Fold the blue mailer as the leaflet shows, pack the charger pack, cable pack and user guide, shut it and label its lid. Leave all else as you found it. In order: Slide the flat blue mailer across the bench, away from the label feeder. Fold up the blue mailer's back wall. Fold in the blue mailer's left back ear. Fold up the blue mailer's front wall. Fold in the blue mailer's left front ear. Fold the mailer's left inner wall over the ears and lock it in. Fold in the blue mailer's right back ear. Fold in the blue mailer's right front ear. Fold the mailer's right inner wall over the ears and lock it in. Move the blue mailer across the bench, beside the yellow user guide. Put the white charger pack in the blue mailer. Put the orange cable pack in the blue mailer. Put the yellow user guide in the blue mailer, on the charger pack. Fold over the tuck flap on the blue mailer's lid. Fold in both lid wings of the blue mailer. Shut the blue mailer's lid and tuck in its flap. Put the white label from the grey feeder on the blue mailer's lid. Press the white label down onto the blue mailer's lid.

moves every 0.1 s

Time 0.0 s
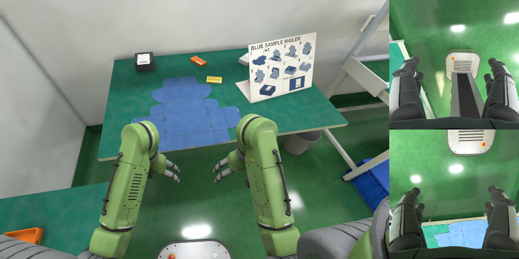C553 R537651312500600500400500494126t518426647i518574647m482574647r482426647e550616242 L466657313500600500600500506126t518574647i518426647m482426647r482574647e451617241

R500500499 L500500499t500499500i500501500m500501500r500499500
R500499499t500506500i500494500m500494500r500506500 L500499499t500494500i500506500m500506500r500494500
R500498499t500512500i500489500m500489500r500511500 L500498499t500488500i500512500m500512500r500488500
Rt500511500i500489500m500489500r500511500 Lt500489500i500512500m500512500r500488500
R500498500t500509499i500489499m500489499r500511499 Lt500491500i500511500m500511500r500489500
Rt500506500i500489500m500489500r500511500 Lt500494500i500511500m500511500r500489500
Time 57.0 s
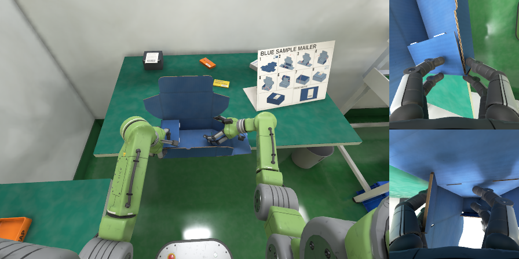C553 R519671376423558527470505405070t518457647i518543647m482543646r482456647e555630283 L467657349509589544481545413039t518529646i518474646m482471646r482527646e452623249

L500511501i500499500
Rr500507499 L501513502
L502515502
L502518502m500500501
Rt500503500 L501521502
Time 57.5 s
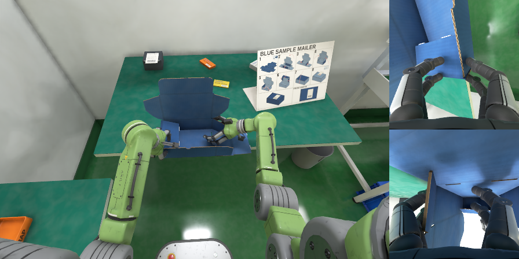C553 R519672376423558527470506405070t518456646i518542647m482543646r482456646e555630284 L467659350509588546481547414040t518529647i518473646m482469645r482528646e452625248

L501522502
Ri500505501 L501520502
Rt500504500i500506501 L501514503t500499500
Rr500508500 L501504504
Rt500504500i500506501 L500496503
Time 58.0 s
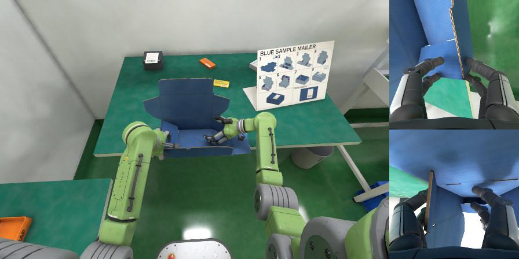C553 R519671376423558528470506405070t519457646i518543647m482543646r482458646e555630284 L468660349509588546481547414041t518530647i518473646m482465646r482529647e452625247

Rt500504500 L501491503
L501491503497505500500
L502495503496512501500
Rr500505500 L502499504495517502500
L502501504495518502500
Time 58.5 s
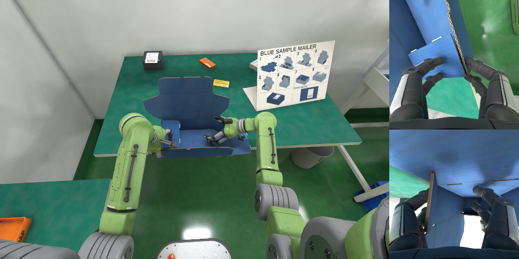C553 R519671376423558528470505405070t519458647i518544646m482543646r482458647e555630283 L468658349514591538465541416042t519531647i518473646m482469647r482530647e452623251

Rt500502501r500505500 L502502504494518502500
L502504504493517503500
Rt500501500r500504499 L503508505490513506500
Ri500503502r500504500 L503512505487509508500
L504515505486506510500
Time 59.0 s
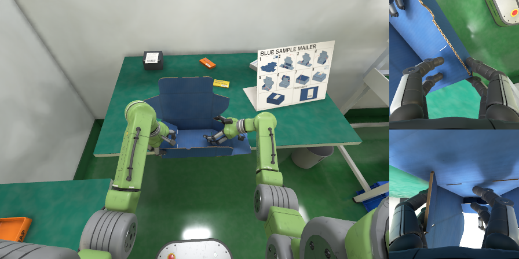C553 R519671376423558528470506405070t519457647i518543646m482543646r482457647e555630283 L469661351513597519444523421041t519530647i518473646m482469647r482530647e453619263

Rr500505500 L504517504486505510500
L503518503487503510500
L502520503488501509500
L501515502492500506500
hold
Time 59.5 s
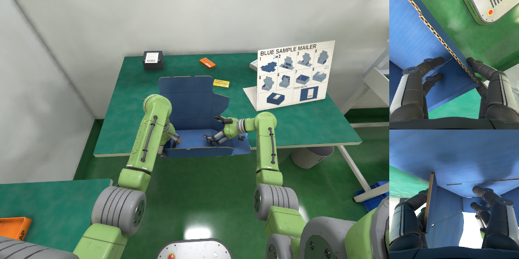C553 R519671376423558527470505405070t519457647i518543647m482543646r482457647e555630283 L470668351499600500439500421041t519530647i518473646m482469647r482531647e457615275

hold
Ri500503501r500505499 L500502501t500497499i500501500m500503499r500496499
Lt500490498i500511498m500513497r500487497
L500502501t500484496i500520494m500522494r500478494
Lt500484496i500519494m500522494r500478494
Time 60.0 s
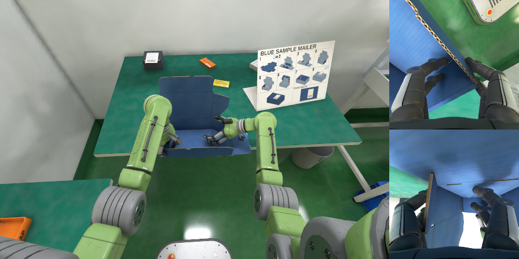C553 R519671376423558527470505405070t519457647i518543646m482543646r482457646e555630283 L470669350499600500439500421025t519526646i518486643m482472646r482527646e457615275

L499501501t499484495i500514495m500521494r500477493
Rr500506500 L499501502t499485495m500523493r500477492
L499501502t499485495i500505498m500524492r500477492
L498500502m500526491r500477492
Ri500503502 L497500502t500485495i500504499m500528490r500476491
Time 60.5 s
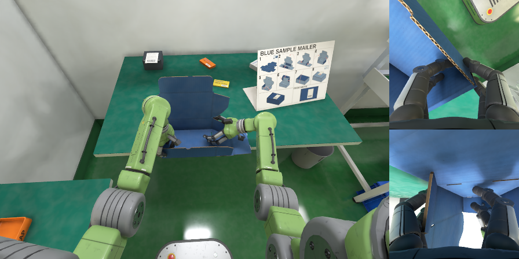C553 R519671376423558527470505405070t519457647i518543646m482543646r482456646e555630283 L469669350499600501438500421010t519523646i518497639m482472646r482524646e457615274

Rt499502499r500507500 L497503502t500485494i500503499m500530489r500475490
L498507503t500484494i500504499m500532488r500475490
L498510503i500503498r500474489
L498513503t499482493i500504498r500473488
Rt500503500 L498517503t499481492m500533487r500471487
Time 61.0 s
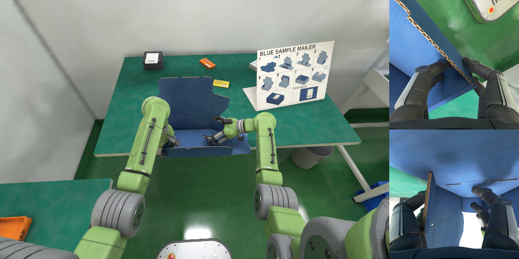C553 R518672377423558528470506405070t518456646i518542647m482543646r482456647e555630284 L469669351500600503438502422005t519522645i518501637m482472646r482523645e456616275

L498520503
Ri500506501r500508499 L498520503
Rt501505500
Ri500507501r500509499
Ri500507501
Rt500505500i500507501
Ri500508500 L500512503
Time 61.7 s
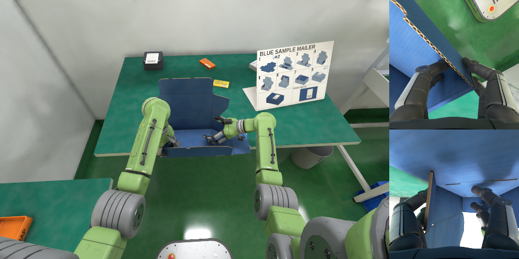C553 R518672377423557528470506405069t519456646i518541647m482543646r482456646e555630285 L468670351499600503437502422003t519520644i518501637m482471645r482521644e456617275

Rr500509499 L501504504t499484494i500502499m500531490r500475490
Rt500505501i500508501 L502501504t500493498i500501500m500515497r500488497
Lt500501500i500500499m500501500r500500501
Rr500507500 Li500499500m500499500r500501500
Rr500506500 L502502503t500501499i500498500m500498500r500500499
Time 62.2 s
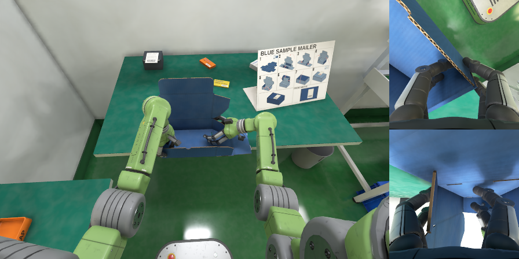C553 R519671376423558528470506405070t519458647i518544646m482543646r482459646e555630283 L469669350499600501438500422006t520523645i518501637m482471645r482524645e457615274

Rt499503499 Lt500500499i500497501m500497500r500500499
Rt499502499r500505500 Lt500501500i500496501m500495500r500501500
Ri500505502 Lt499506501i500481506m500491501r500507501
Rt500501500r500504500 Lt499508501i500474507m500490501r500509501
Ri500504502 Lt498509501i500475507m500491501r500509501
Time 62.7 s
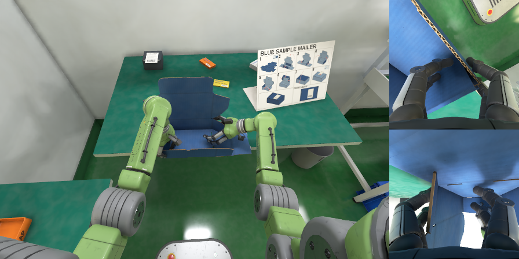C553 R519671376423558528470505405070t518458647i518544646m482543646r482459646e555630283 L469669350499600501439500421023t520530646i518491641m482464646r482529645e457615275

Rr500504500 Lt498507501i500483504m500493501r500507501
Rt500501500 Lt499502501i500490502r500501501
L500501501t500498501m500498501r500498501
Ri500504502r500504501 Lt501496500m500501500
Rr500503500 L501501501
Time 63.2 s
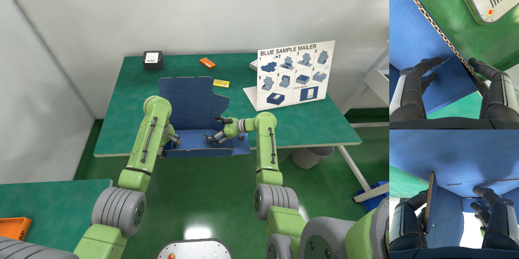C553 R519671376423558527470505405070t518458647i518544646m482543646r482458647e555630283 L470669350499600501439500420051t518535647i518468646m482455647r482535647e457615275

L501500501t500496499i500505500m500504500r500495499
Ri500503502 Lt500490498i500515497m500515499r500485497
Rt500501500 L500502501t500484496i500523494m500524497r500477494
L501505502t500487497i500516495m500520497r500482495
L502506502t500488498i500508499m500510499r500486497
